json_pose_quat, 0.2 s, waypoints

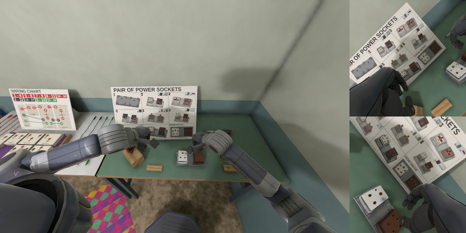R 468 -54 120, -1 -6 -100, 89 46 -3, 20, tips 15 30 124, 24 65 126, 6 65 125, -10 40 65, -21 39 59. L 383 190 223, 0 0 -100, -100 0 0, 4, tips 17 -33 107, 18 -61 108, 6 -43 74, -10 -40 66, -21 -39 60. Base. Camera 118 12 693, 70 12 -70, 17 -99 0
{"right": {"position": [0.468, -0.054, 0.120], "rotation": [0.015, 0.518, 0.855, -0.029], "gripper": 0.020, "thumb": [0.015, 0.030, 0.124], "index": [0.024, 0.065, 0.126], "middle": [0.006, 0.065, 0.125], "ring": [-0.010, 0.040, 0.065], "little": [-0.021, 0.039, 0.059]}, "left": {"position": [0.383, 0.190, 0.223], "rotation": [0.000, -0.707, 0.707, -0.001], "gripper": 0.004, "thumb": [0.017, -0.033, 0.107], "index": [0.018, -0.061, 0.108], "middle": [0.006, -0.043, 0.074], "ring": [-0.010, -0.040, 0.066], "little": [-0.021, -0.039, 0.060]}, "base": [0.000, 0.000, 0.000]}

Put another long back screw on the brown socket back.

{"right": {"position": [0.480, -0.108, 0.122], "rotation": [0.010, 0.519, 0.855, -0.021], "gripper": 0.018, "index": [0.024, 0.063, 0.126], "middle": [0.006, 0.064, 0.125], "ring": [-0.010, 0.040, 0.066], "little": [-0.021, 0.039, 0.060]}, "left": {"rotation": [0.001, -0.707, 0.707, 0.000], "middle": [0.006, -0.044, 0.074], "little": [-0.021, -0.039, 0.059]}}
